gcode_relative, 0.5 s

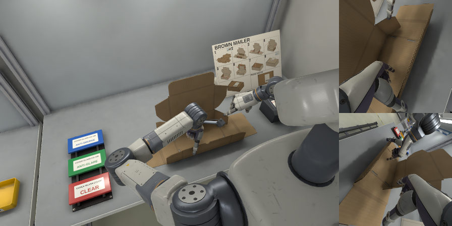R 512 -193 88, 34 1 -94, 12 99 6, 71, tips 15 -13 123, 15 104 124, 7 43 74, -10 40 66, -21 39 60. L 435 47 39, -36 25 -90, -76 49 43, 67, tips 14 10 123, 15 -100 125, 6 -43 75, -10 -40 66, -21 -38 60. Base. Camera -62 303 868, 65 -18 -74, -33 -94 -5

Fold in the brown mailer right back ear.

T1 G91 G1 X19.4 Y-18.4 Z-22.1 A2.2 B10.2 C0.9 S71.4
T2 G91 G1 X-0.4 Y-0.2 Z-0.6 A-0.2 B0.1 C-0.4 S64.2
T2 M100 (thumb) 2.3 -0.7 -0.1
T2 M100 (index) 0.2 3.5 0.9
